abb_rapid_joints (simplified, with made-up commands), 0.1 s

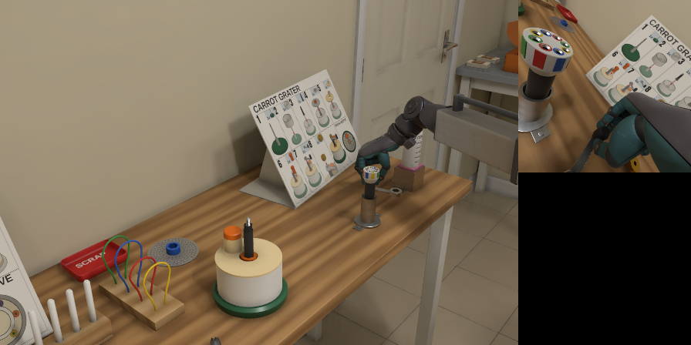R joints 29 86 233 31 -63 -58, 770 -297 943, 1 0 -100, 94 34 1, 14, tips 15 33 122, 24 62 123, 6 61 122, -8 28 68, -16 30 59. Torso joints 691. Base. Camera 131 945 1635, 57 -69 -44, -77 -63 -2
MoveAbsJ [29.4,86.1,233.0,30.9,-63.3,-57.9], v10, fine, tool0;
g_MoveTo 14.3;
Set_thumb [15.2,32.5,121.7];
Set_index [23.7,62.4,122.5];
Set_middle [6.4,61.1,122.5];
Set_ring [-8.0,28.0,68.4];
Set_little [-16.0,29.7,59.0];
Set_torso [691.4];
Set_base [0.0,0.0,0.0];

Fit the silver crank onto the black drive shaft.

MoveAbsJ [29.1,87.4,228.3,29.7,-64.0,-55.2], v200, fine, tool0;
g_MoveTo 0.0;
Set_thumb [16.2,47.5,116.7];
Set_index [22.8,56.2,121.5];
Set_middle [6.3,53.9,119.5];
Set_ring [-8.0,28.0,64.5];
Set_little [-15.4,29.9,58.9];
Set_base [-0.2,0.0,0.0];
